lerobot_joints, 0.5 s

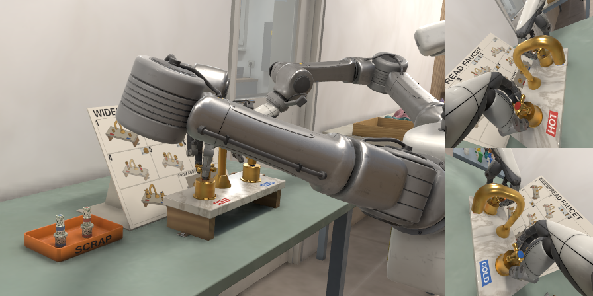R joints 103 69 -87 108 -80 50 -161, 561 -97 139, 0 0 -100, 72 69 0, 42, tips 14 21 134, 26 79 135, 7 79 135, -11 44 66. L joints 98 70 -80 108 -82 54 -162, 559 107 139, 0 0 -100, -72 70 0, 42, tips 14 -20 134, 26 -78 135, 7 -79 135, -11 -45 65. Torso joints 555. Base. Camera -112 996 428, 56 -80 -21, -81 -58 5
{"right_j1.pos": 103.4, "right_j2.pos": 68.9, "right_j3.pos": -86.8, "right_j4.pos": 108.2, "right_j5.pos": -80.1, "right_j6.pos": 50.1, "right_j7.pos": -161.3, "right_grip.pos": 40, "right_thumb_x.pos": 13.7, "right_thumb_y.pos": 21.1, "right_thumb_z.pos": 134.2, "right_index_x.pos": 25.6, "right_index_y.pos": 79.1, "right_index_z.pos": 135.1, "right_middle_x.pos": 6.7, "right_middle_y.pos": 78.9, "right_middle_z.pos": 134.9, "right_ring_x.pos": -10.6, "right_ring_y.pos": 44.0, "right_ring_z.pos": 66.2, "left_j1.pos": 98.0, "left_j2.pos": 69.9, "left_j3.pos": -79.8, "left_j4.pos": 108.4, "left_j5.pos": -81.7, "left_j6.pos": 53.9, "left_j7.pos": -162.3, "left_grip.pos": 41, "left_thumb_x.pos": 13.7, "left_thumb_y.pos": -20.4, "left_thumb_z.pos": 133.7, "left_index_x.pos": 25.7, "left_index_y.pos": -78.4, "left_index_z.pos": 134.8, "left_middle_x.pos": 7.2, "left_middle_y.pos": -78.8, "left_middle_z.pos": 134.9, "left_ring_x.pos": -10.8, "left_ring_y.pos": -45.2, "left_ring_z.pos": 64.6, "t1.pos": 555.2, "forward.pos": 0.0, "left.pos": 0.0, "turn_left.pos": 0.0}

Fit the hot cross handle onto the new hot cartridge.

{"right_j1.pos": 106.2, "right_j2.pos": 69.6, "right_j3.pos": -85.1, "right_j4.pos": 106.2, "right_j5.pos": -76.2, "right_j6.pos": 54.0, "right_j7.pos": -163.0, "right_grip.pos": 54, "right_thumb_x.pos": 12.2, "right_thumb_y.pos": 14.1, "right_thumb_z.pos": 134.2, "right_index_x.pos": 25.7, "right_index_y.pos": 87.7, "right_index_z.pos": 135.1, "right_middle_x.pos": 6.7, "right_middle_y.pos": 87.7, "right_middle_z.pos": 134.9, "right_ring_x.pos": -10.6, "right_ring_y.pos": 43.6, "right_ring_z.pos": 70.5, "left_j1.pos": 101.9, "left_j2.pos": 70.8, "left_j3.pos": -79.5, "left_j4.pos": 106.6, "left_j5.pos": -77.7, "left_j6.pos": 56.7, "left_j7.pos": -163.5, "left_grip.pos": 56, "left_thumb_x.pos": 12.1, "left_thumb_y.pos": -12.7, "left_thumb_z.pos": 133.7, "left_index_x.pos": 25.7, "left_index_y.pos": -88.0, "left_index_z.pos": 135.3, "left_middle_x.pos": 7.2, "left_middle_y.pos": -88.1, "left_middle_z.pos": 135.4, "left_ring_x.pos": -10.8, "left_ring_y.pos": -43.6, "left_ring_z.pos": 71.4, "t1.pos": 555.4, "forward.pos": 0.0, "left.pos": -0.1, "turn_left.pos": 0.0}
